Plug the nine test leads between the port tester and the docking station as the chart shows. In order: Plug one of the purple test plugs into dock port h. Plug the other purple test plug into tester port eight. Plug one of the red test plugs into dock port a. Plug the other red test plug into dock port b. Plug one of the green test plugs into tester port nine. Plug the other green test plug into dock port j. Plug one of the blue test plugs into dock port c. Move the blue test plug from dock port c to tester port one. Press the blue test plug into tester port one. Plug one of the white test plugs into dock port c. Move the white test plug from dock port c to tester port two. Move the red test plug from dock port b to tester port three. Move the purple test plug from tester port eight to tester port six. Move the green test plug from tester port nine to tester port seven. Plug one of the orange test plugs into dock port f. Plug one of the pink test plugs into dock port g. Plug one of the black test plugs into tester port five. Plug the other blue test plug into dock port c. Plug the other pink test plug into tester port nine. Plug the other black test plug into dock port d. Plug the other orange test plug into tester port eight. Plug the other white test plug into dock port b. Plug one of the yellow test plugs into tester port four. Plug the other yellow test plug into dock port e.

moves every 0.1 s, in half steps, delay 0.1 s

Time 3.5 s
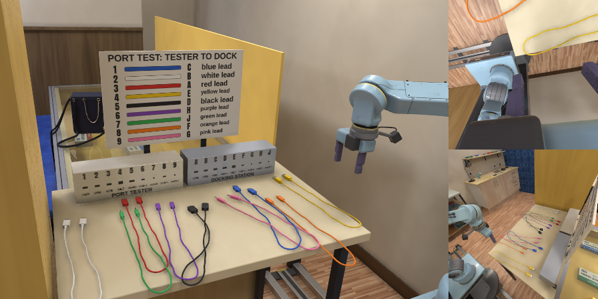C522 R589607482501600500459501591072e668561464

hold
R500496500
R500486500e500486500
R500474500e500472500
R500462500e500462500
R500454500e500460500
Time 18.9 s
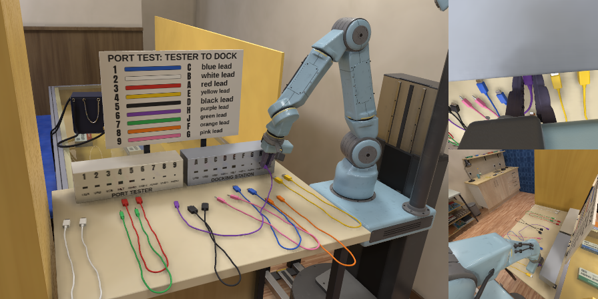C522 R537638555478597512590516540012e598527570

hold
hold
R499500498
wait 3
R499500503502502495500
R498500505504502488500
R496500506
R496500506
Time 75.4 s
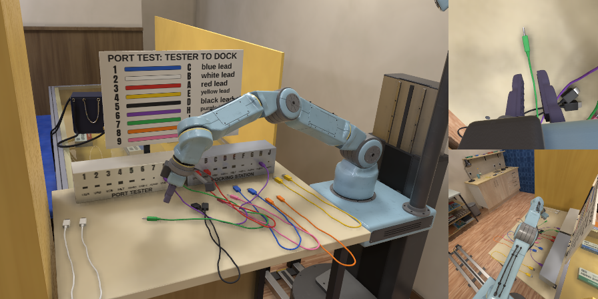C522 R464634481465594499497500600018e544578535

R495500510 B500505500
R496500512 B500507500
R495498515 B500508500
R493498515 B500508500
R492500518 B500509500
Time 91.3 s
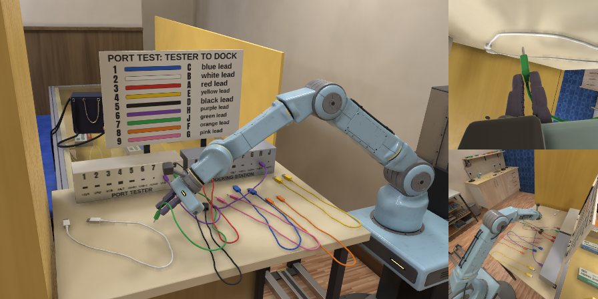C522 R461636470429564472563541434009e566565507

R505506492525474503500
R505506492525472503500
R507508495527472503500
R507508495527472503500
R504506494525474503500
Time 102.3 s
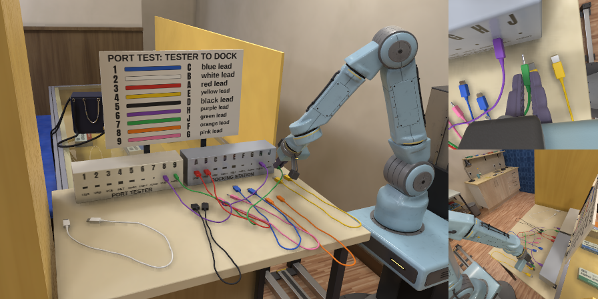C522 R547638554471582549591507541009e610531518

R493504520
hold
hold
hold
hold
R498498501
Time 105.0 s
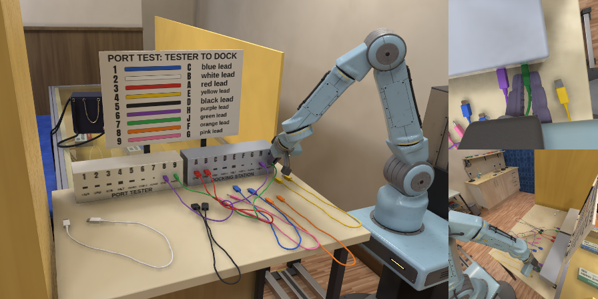C522 R543638561471582549591508540009e607532520

R497498508
R495498510
R494498513
R494500513
hold
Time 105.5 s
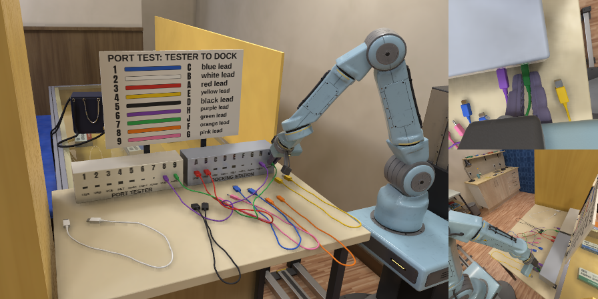C522 R543638561472583549591507541009e606532521

R498500505
R499500498
R501500497
hold
hold
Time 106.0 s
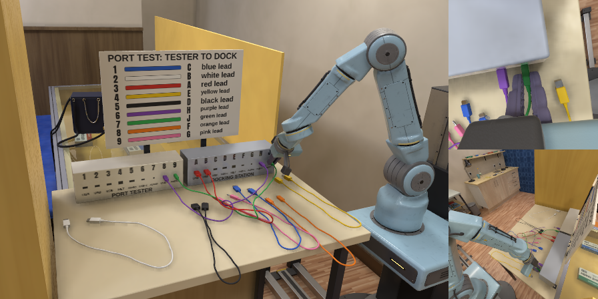C522 R543638561471582549591508540009e607532521

hold
R502498499500500500516
hold
hold
hold
R500500500
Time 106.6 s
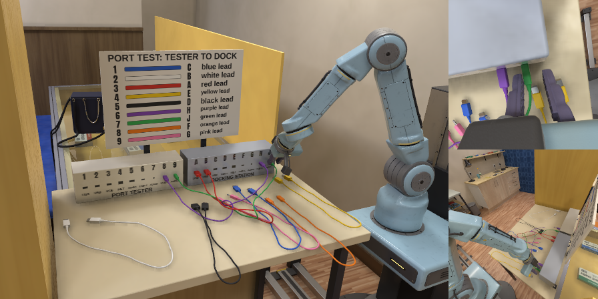C522 R543638561471582549591508541025e607532520

R499500498
R498496494
R504482481
R505470468500498500500
R478474453500492500500
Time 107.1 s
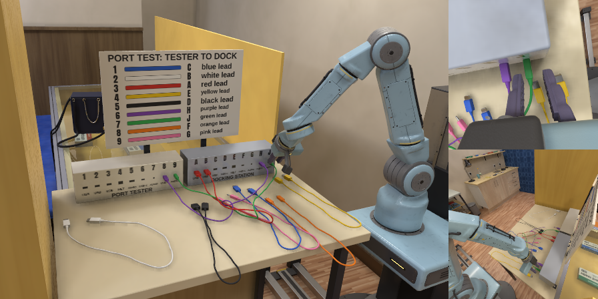C522 R544634557471582549591508541025e611530520

R443486440500488500500
R421494434500484500500
R414494432500480500500
R412496433500478500500
R412496431500476500500
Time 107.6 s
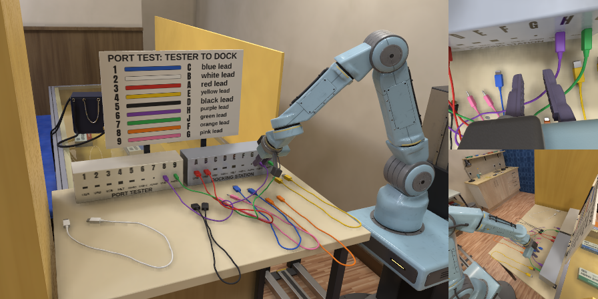C522 R524632539464582544583507555025e603534516

R412496431500474500500e455524494
R414498432500474500500e454526496
R415500429501474502500
R417502427501472502500
R418502426500472500500
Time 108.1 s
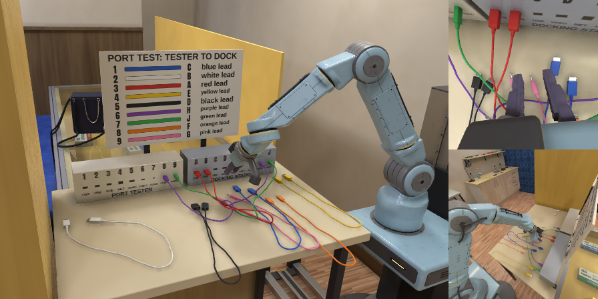C522 R501632519454582534567507574025e590542512

R418504426500472500500
R417504422500472500500
R420504424501472502500
R420504424501472502500
R420506424500474500500
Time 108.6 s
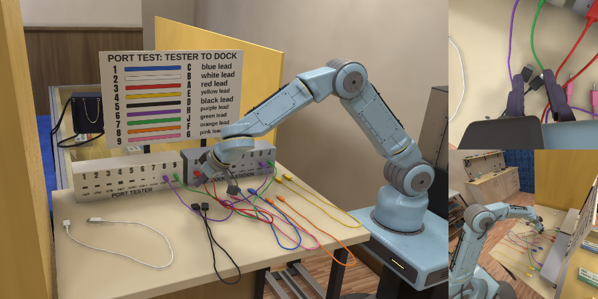C522 R479633498447582521546507589025e576554509

R421506427500478500500e442564494
R421504427499478503500e443572490
R424504430499480503500
R433506436500484500500
R444504448500488500500
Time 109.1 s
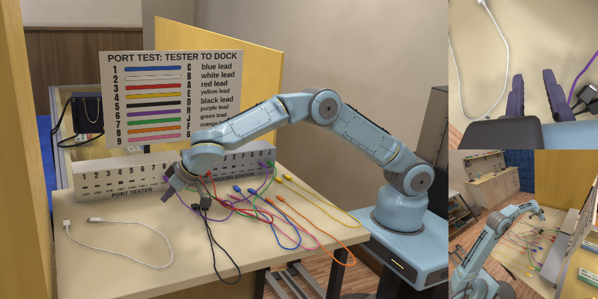C522 R459634478445583510528507596025e561575504

R458502462501492502500
R476500477
hold
hold
hold
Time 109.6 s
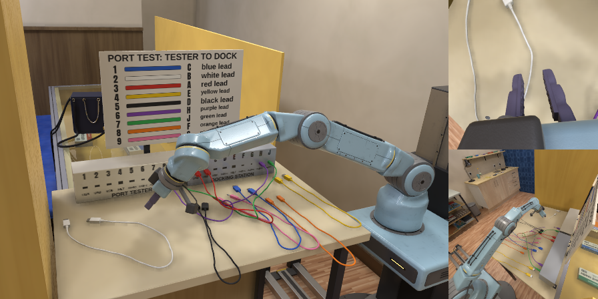C522 R453635473444582509525507597025e557584500

R484522515500486500475
R466546528500474500500
R453558528499472498500
R454554515500474500500
R467546508
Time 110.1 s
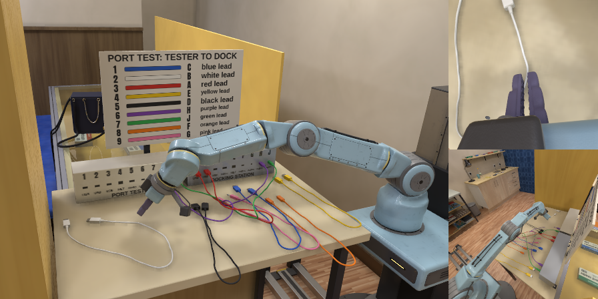C522 R445646478444583497505507600000e551598505

R482534505498496501500
R495518498
hold
hold
hold
R515506501501500497500
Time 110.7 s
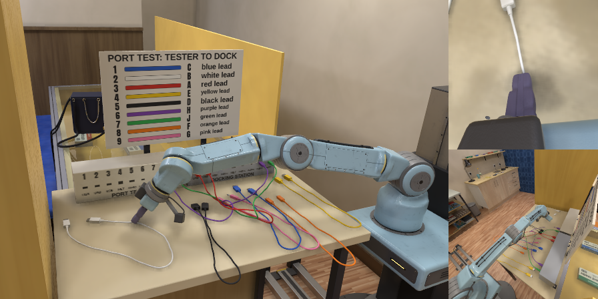C522 R442650478443582496503508600000e549604505

R532506501500500496500
R550506502502500493500
R559506503501500491500
R563506504501500491500
R561508503502500489500
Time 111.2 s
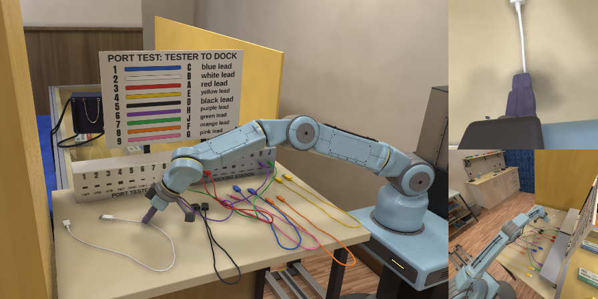C522 R453650479446584496503507600000e555584510

R561508503502500489500e521450516
R563508504502500489500e523452515
R563508504502500489500e523456510
R560508501502500489500
R563508502502500489500
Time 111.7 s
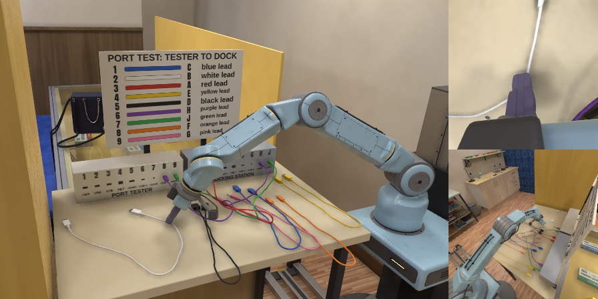C522 R469650479453588497503505600000e561571513

R561508503503500490500
R552506502501500491500
R541506501
R524508502500500496500
hold
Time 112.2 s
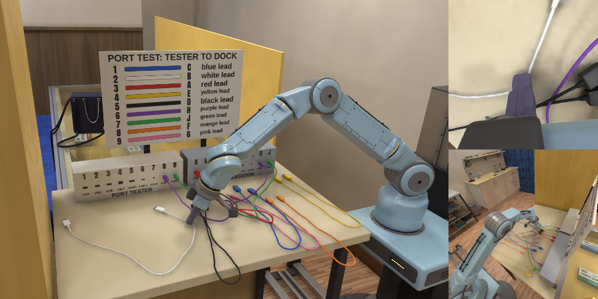C522 R481650480458591498503504600000e566564514

hold
hold
R517480500501504497525
R533454498499508496500
R555442492499518496500
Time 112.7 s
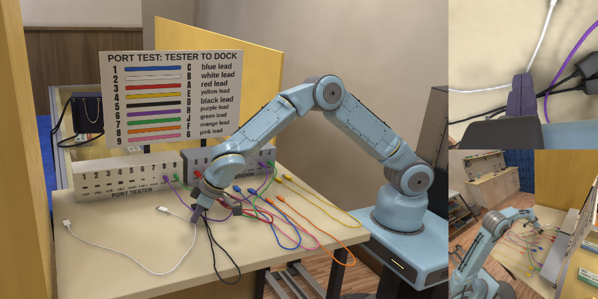C522 R485645480459591499506504600009e570560514

R573454489497528493500
R582464486496532491500
R579470489497532493500e551456487
R577478488497532493500
R575484489496534491500
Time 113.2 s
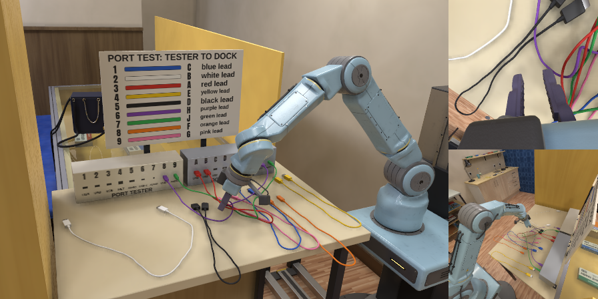C522 R505635477466594507534505594025e584546510

R575488489496534491500
R571494490496534491500
R574498491496534491500
R577502490497534493500
R579504489497534493500
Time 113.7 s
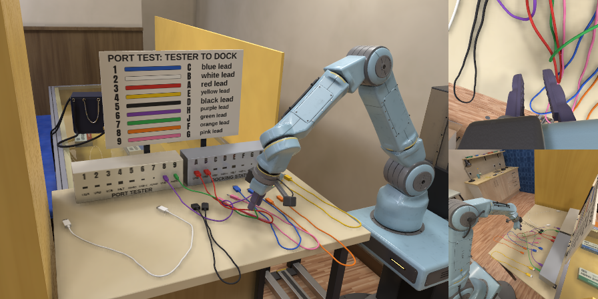C522 R526634474477596513562504578025e595540506

R581504488496532491500
R580502491496530491500
R577502490497526493500
R565504490498518494500
R551504493499514496500
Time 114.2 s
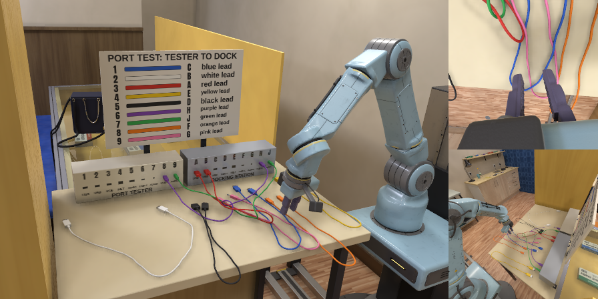C522 R547634472487598516580501560025e605535505

R526502496
hold
R500500500
hold
hold
B500493500
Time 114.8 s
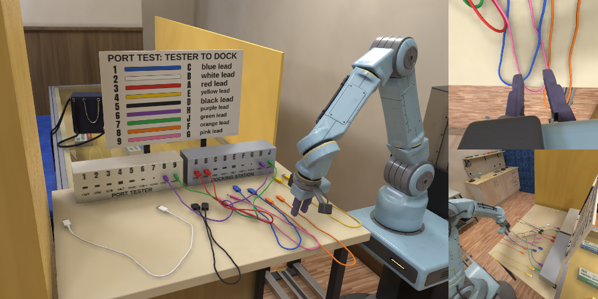C522 R550635472488598516582501557025e606534505

B500481500
B500467500
B500455500
B500447500
B499443500
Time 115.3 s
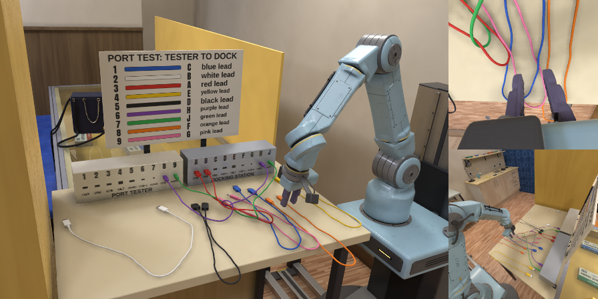C522 R543635489488598516582501557025e599534522

B499440500
B500441500
B500447500
B499456500
B499467500
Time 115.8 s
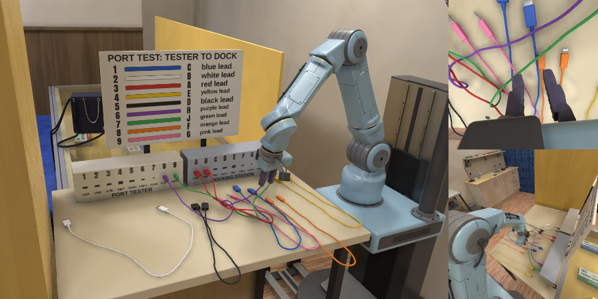C522 R531635516488598516582501557025e587534549

B500480500
hold
hold
hold
hold
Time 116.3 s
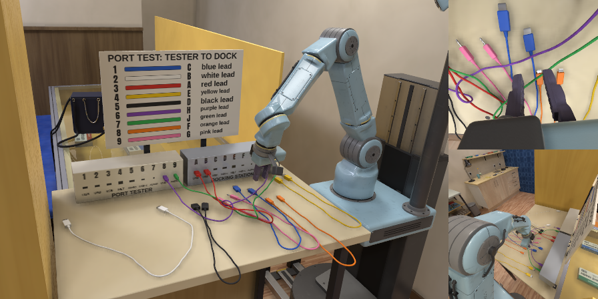C522 R529635520488598516582501557025e585534554

hold
hold
R486510520
R475522535
R477540534
R486552520502500499500
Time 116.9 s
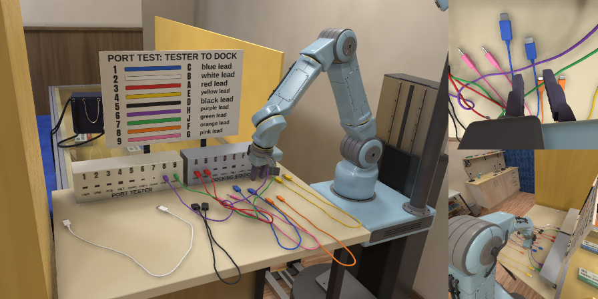C522 R525638525488598516582501557025e581536554

R492550512
R496538506
R503520503
R506506500
R504504499
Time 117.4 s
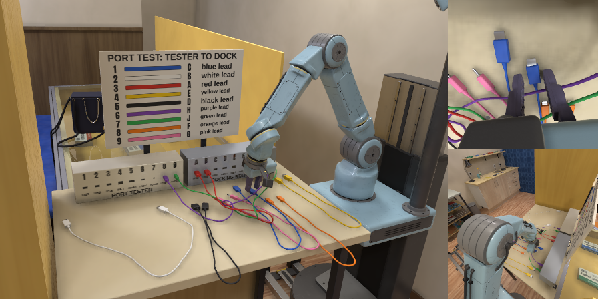C522 R524648528489598517582500557025e577538552

R502510499
R500514500
R500510500
R499508498
hold
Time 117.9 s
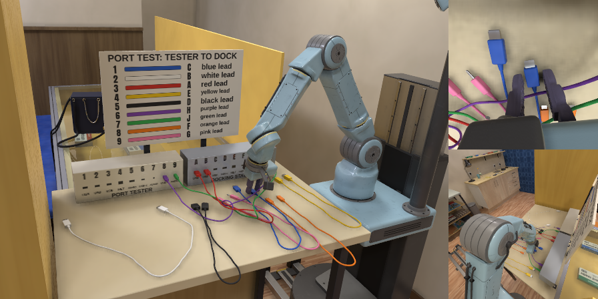C522 R525650528489598517582500557025e575540551

hold
hold
R500500500500500500475
hold
hold
hold
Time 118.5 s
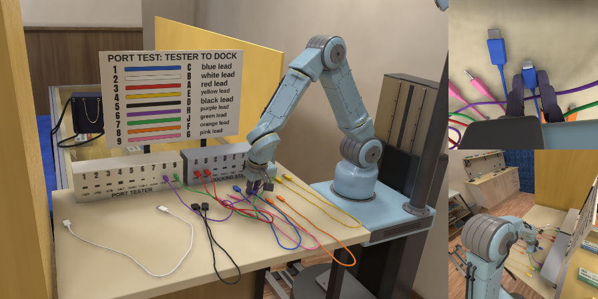C522 R525651527488598517582500557016e575540551

hold
hold
R504488499
R506462493
R507438489500502500500
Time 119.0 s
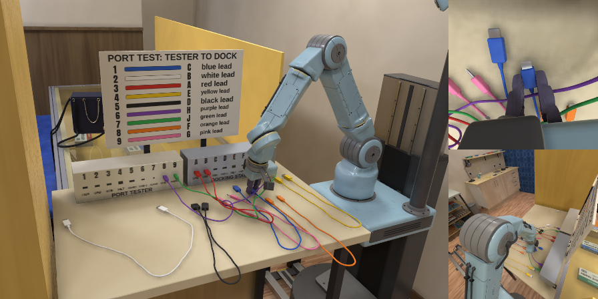C522 R525647527488598517582500557016e578538552

R506424487500504500500
R492432484500508500500
R468452478500510500500
R441478486499512498500
R422494504500514500500
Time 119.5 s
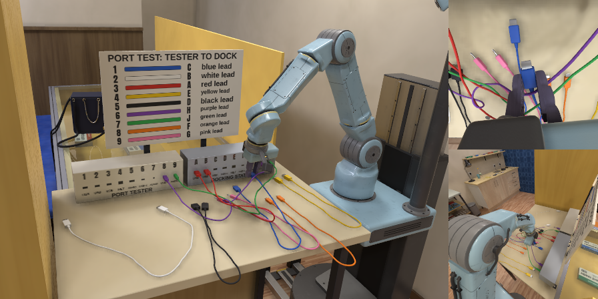C522 R519632522490598518586499551016e580537553

R416502526498514501500e444530504
R418512544498514501500e446530514
R434520553501512502500e454526515
R456530547501506502500
R472530538
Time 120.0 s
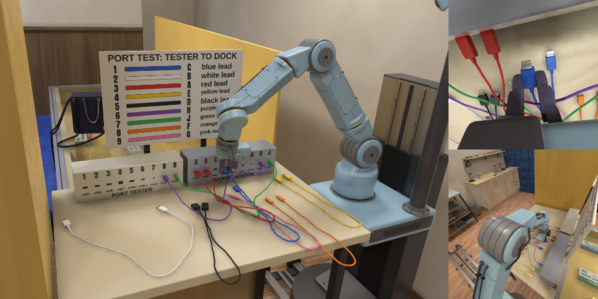C522 R500636533492598518591500541016e567544555

R482520530
R491510521
R497504510
hold
hold
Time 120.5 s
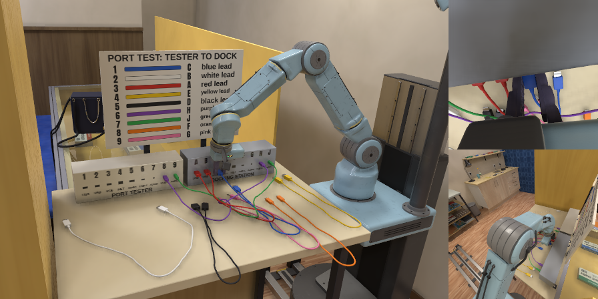C522 R498639537492598518591500541016e565545557

R497500503
R495500508
R495500510
R495500510
R495500510
R493500515
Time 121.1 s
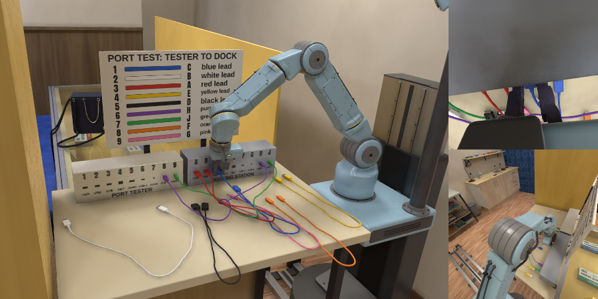C522 R497639539492598518591500541016e564545558

R492500518
R491500521
hold
hold
R498500505
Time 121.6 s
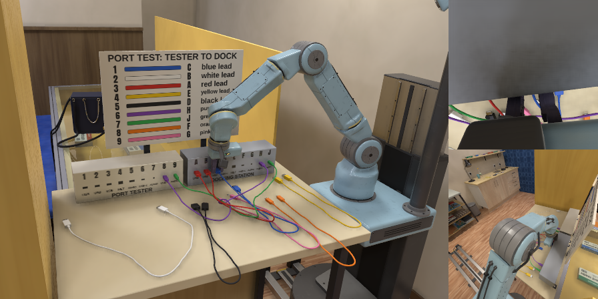C522 R496639541492598517591500541016e564545559

R502500499
R501500497
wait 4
R501500497
hold
hold
R502500495500500500515
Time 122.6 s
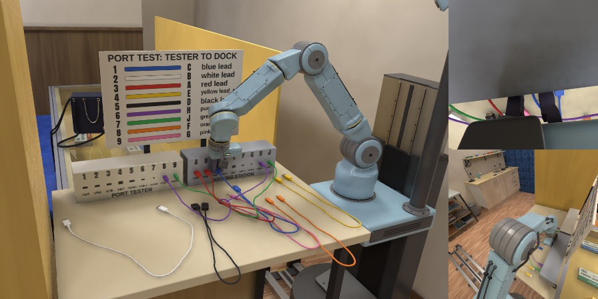C522 R496639541492598518591500541016e564545558

R502500495500500500505
hold
hold
R500500500
R497498499
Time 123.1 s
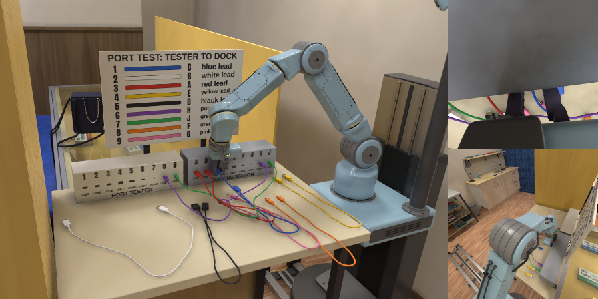C522 R496639540491598518591500541021e564545557

R499492498497498503500
R502484495494492513500
R505482496491486523500
R507486495487484527500
R507492495485484527500
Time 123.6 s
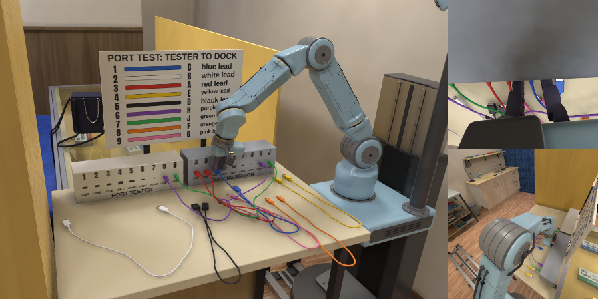C522 R497636539477597510586516548021e571540560

R509492495483484530500
R508492493482486530500
R507492495479490529500
R507494497479494529500
R507494497479498529500
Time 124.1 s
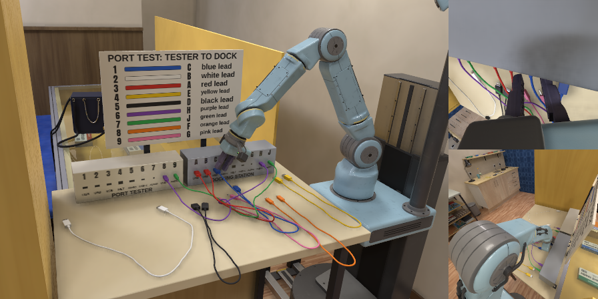C522 R499635538451586490572547551021e580534564

R509496495479502529500
R509496496478506527500
R509496495478508527500e516500462
R506498500479512529500e506504466
R506502500481518529500
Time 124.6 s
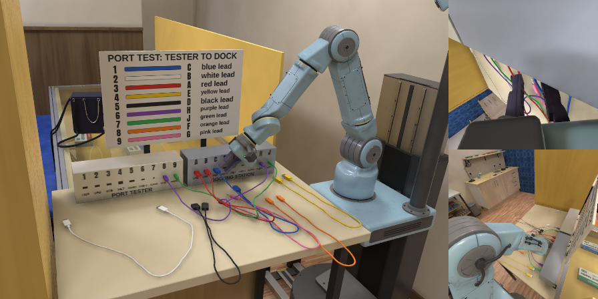C522 R501634537429567478558574534021e585534554

R506502500484520525500
R504504500485522527500
R503506503485522527500
R503506501487522527500
R500506500488524526500
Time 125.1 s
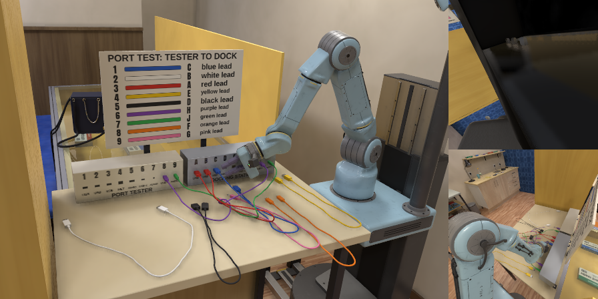C522 R502635537411544486543590511021e582538544

R494508500491522523500
R485510499493516515500
R485506499495510510500
R491504499
hold
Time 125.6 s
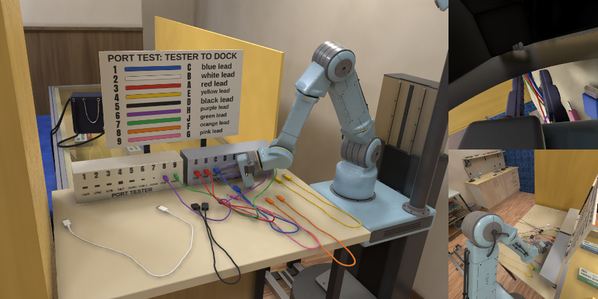C522 R500637537405532496532595501021e578544535

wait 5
R499500503
hold
hold
hold
R502502499
R503504501
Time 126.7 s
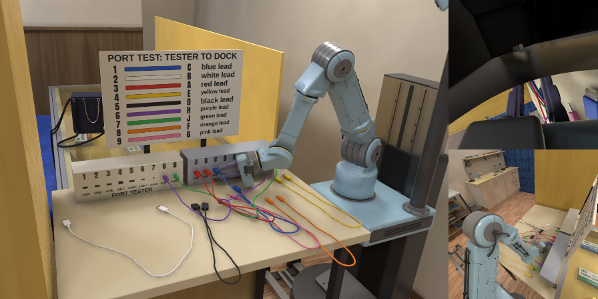C522 R499637538405532496532595501021e577544535

R503506501
R503506501
hold
R501502502
hold
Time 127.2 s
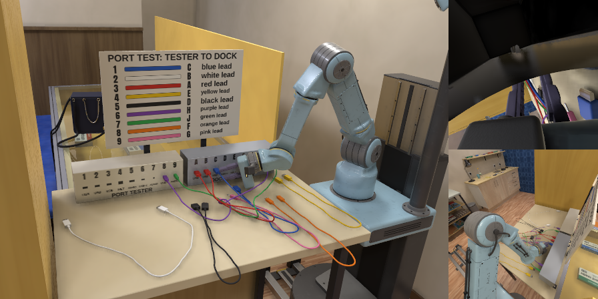C522 R500638538405532496532595501021e577545535

hold
R500500500500500500479
hold
hold
hold
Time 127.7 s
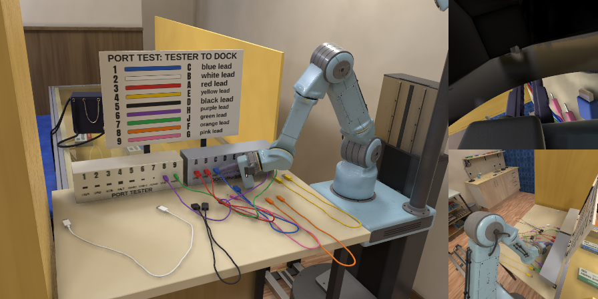C522 R500638538405532496532595501010e577545535

hold
hold
R501500497
R502500495
R503500490
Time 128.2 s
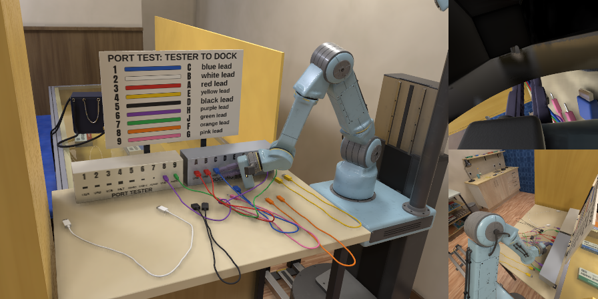C522 R500638538405532496532595501009e577545535

R505502485
R508502482
R510498477
R511478468
R512452463
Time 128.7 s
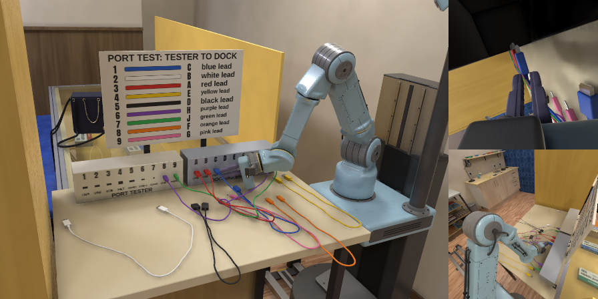C522 R501636534405532496532595502009e580543534

R505422474500502500500
R498404477500506500500
R497394475497508499500
R497390475498508501500
R498390477500508500500
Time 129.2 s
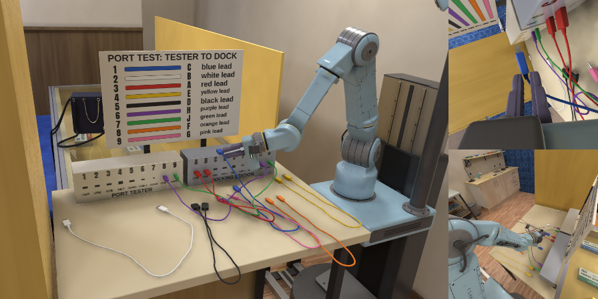C522 R502610527405532500532595499009e599531545

R498392477500510500500
R497390475500510500500
R497394475500510500500
R498392477500510500500
R496390478503508501500
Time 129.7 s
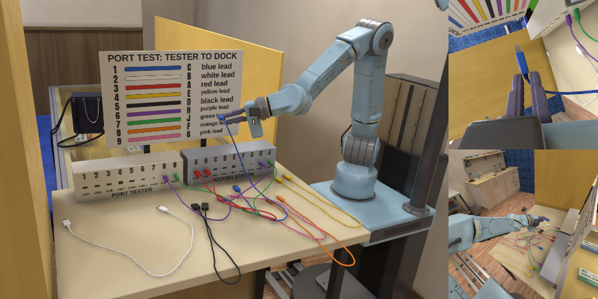C522 R501580520406532509532595496009e611526555

R491396476502508499500
R481398473500508500500
R466404468500506500500
R451416467501506502500
R433434464501504502500
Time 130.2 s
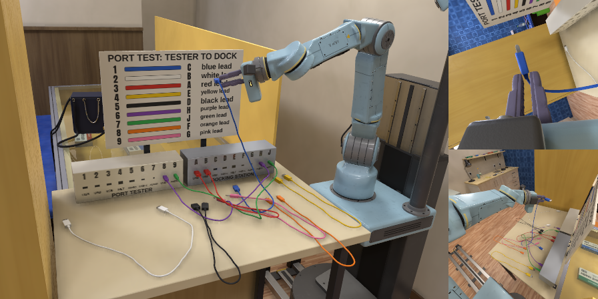C522 R494553512406532515532595495009e608527551

R418450465
R406472465
R397486466
R395502467501498502500e407558446
R396512469501496502500e400566461
